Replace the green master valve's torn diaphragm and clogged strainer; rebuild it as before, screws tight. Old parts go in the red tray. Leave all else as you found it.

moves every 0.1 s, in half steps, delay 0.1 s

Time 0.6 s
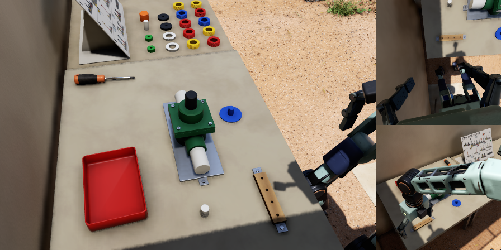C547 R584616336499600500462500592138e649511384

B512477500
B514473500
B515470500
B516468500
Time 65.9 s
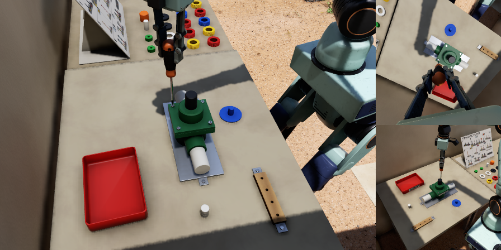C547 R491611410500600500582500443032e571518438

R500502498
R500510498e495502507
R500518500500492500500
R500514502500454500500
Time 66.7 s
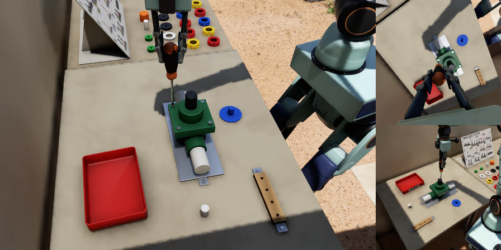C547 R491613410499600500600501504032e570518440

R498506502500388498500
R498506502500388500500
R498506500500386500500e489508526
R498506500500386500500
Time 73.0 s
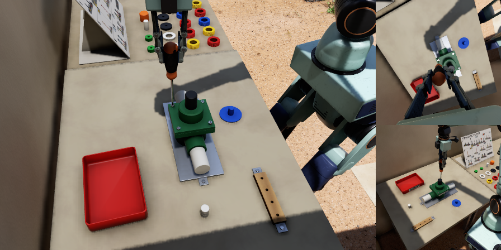C547 R491613410499600500599501514032e569519442

R498506500500386500500e489508527
R498506500500388500500
R498506502498386498500
R498506500498386500500
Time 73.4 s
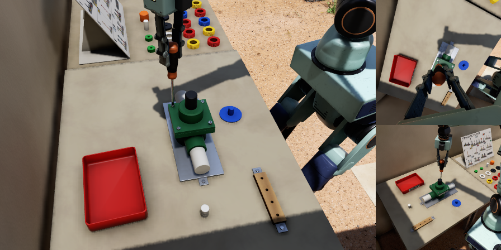C547 R491613410499600500557500582032e568520446

R498506498498386500500e486514532
R498506498500388500500
R498506500498386500500
R500504500498388500500e482518536
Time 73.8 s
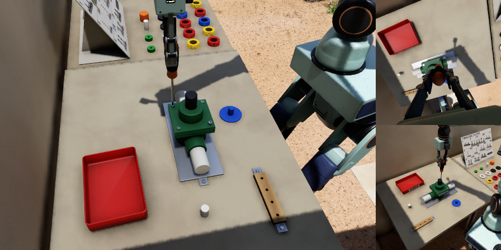C547 R491613410500600500476500597032e565522452

R500504500498388500500
R500504498500388498500
R500504498500386498500e476526537
R500504500498386500500
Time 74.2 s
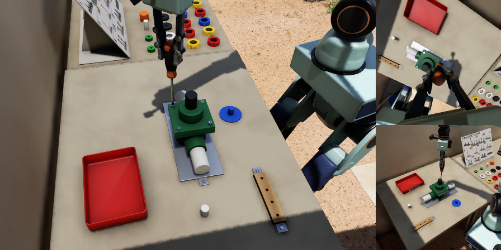C547 R491613410500600500412500548032e561526459

R500504502498388500500
R500504500498388500500e475536539
R500504500500386500500
R500504500498386500500
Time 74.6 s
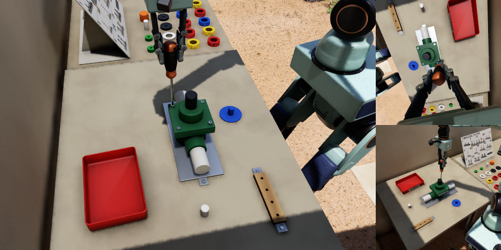C547 R491613410500600500403500477032e557532466

R500504500498388500500e474540533
R500504500498396500500
R500504502498434500500
R500504500498474500500
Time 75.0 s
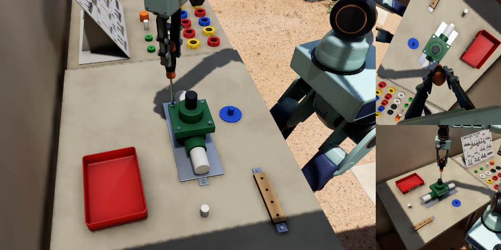C547 R491613410500600501451501413032e552540472

R500504500
hold
R500502500
R500494500
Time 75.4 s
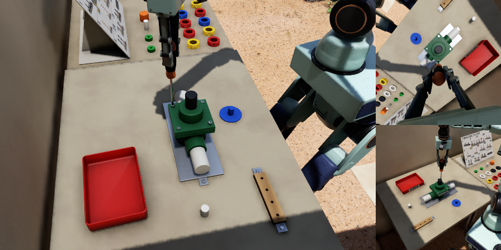C547 R491613410500600501469501405032e551541473

R500486498500508500500
R500486498500546500500
R500494498500586500500e518472482
R500500500500608500500
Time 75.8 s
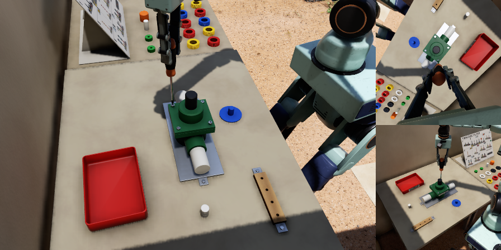C547 R491611410500600500448500414032e553539472

R500500500500612500500
R498498500500610500500
R498498500500610500500e521472471
R498500500500610500500
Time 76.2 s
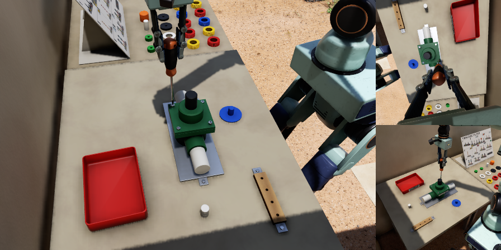C547 R491611410500600500402500480032e558531465

R498500502500612500500
R500498502500610500500
R500498502500610500500e518480470
R500500502500610500500
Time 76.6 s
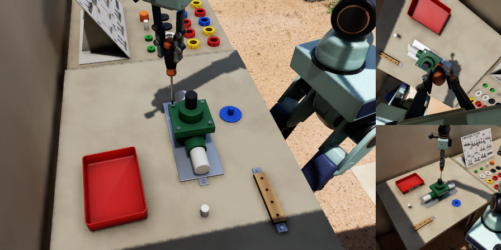C547 R491611410500600500420500560032e562525458

R500500502500612500500
R500500500500612500500
R500500500500610500500e511490476
R500500502500610500500
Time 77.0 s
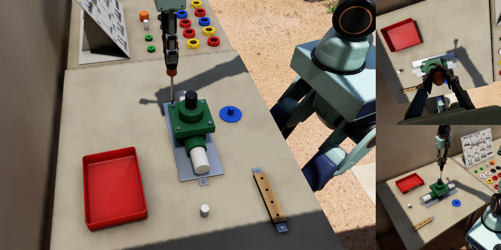C547 R490611410499600500490500600032e566522451

R502500502500610500500
R502498500500610500500
R502500500500612500500
R502500502500612500500e506496483
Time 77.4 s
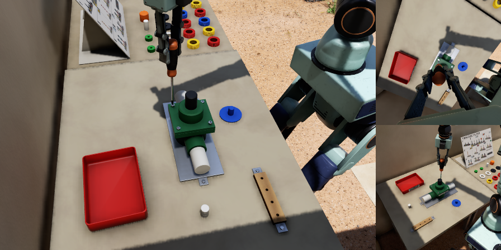C547 R491611410499600500567501574032e569519446

R502500502500610500500
R502500500500612500500
R502500498500612500500
R500500498500610500500
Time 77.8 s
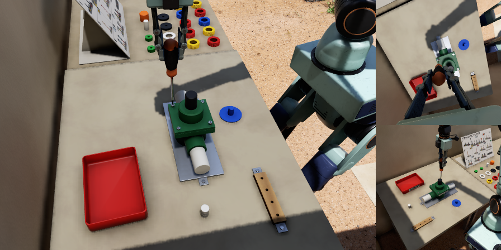C547 R491611411499600500599501510032e571518442

R500498500500604500500
R500498500500566500500e500500496
hold
R500500502500504500500
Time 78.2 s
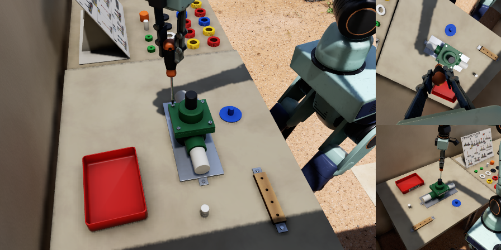C547 R491611410499600500582501443032e571518438

hold
hold
R500512500
R500520500500490498500
